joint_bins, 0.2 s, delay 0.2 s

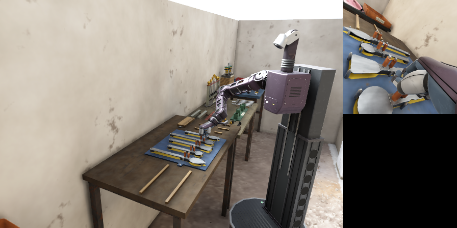R joints 46 57 -86 120 -4 -48 88, 463 -121 862, 27 20 -94, 93 18 31, 0, tips 29 55 86, 17 36 53, 4 34 54, -8 32 50, -19 32 46. Torso joints 705. Base. Camera 922 1104 1462, -20 -93 -32, -98 20 1

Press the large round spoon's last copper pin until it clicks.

125 126 129 123 124 131 130 0 128 128 128 128 128 128 128 128 128 128 128 128 128 128 128 128 128 128 128
